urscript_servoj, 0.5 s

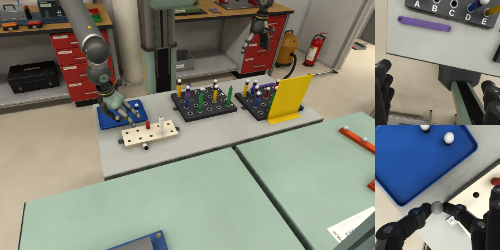R joints 80 57 -104 67 -74 14 52, 500 -467 929, -16 16 -97, 66 75 2, 12, tips 0 -16 145, 23 84 143, 0 13 146, -23 78 145. L joints 119 61 -131 126 -70 2 -120, 414 317 1052, 0 0 -100, 0 -100 0, 126, tips 0 76 145, 23 -74 147, 0 -74 147, -23 -74 147. Torso joints 872. Base. Camera 1276 -611 1540, -64 40 -65, 50 87 4
servoj([1.3974, 0.9924, -1.8179, 1.1639, -1.2958, 0.2499, 0.9020]) # right
rq_move(231) # right
set_thumb([0.000, -0.016, 0.145]) # right
set_index([0.023, 0.084, 0.143]) # right
set_middle([0.000, 0.013, 0.146]) # right
set_ring([-0.023, 0.078, 0.145]) # right
servoj([2.0690, 1.0639, -2.2805, 2.1917, -1.2183, 0.0406, -2.0917]) # left
rq_move(0) # left
set_thumb([0.000, 0.076, 0.145]) # left
set_index([0.023, -0.074, 0.147]) # left
set_middle([0.000, -0.074, 0.147]) # left
set_ring([-0.023, -0.074, 0.147]) # left
set_torso([0.872])
set_base([0.000, 0.000, 0.0000])

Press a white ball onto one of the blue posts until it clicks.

servoj([1.2762, 1.0609, -1.8371, 1.1321, -1.2834, 0.4697, 0.9578]) # right
rq_move(255) # right
set_thumb([0.000, -0.007, 0.142]) # right
set_index([0.023, 0.089, 0.140]) # right
set_middle([0.000, -0.003, 0.139]) # right
set_ring([-0.023, 0.077, 0.146]) # right
servoj([2.0662, 1.0623, -2.2812, 2.1885, -1.2160, 0.0393, -2.0933]) # left
set_torso([0.873])
set_base([0.000, 0.000, 0.0002])
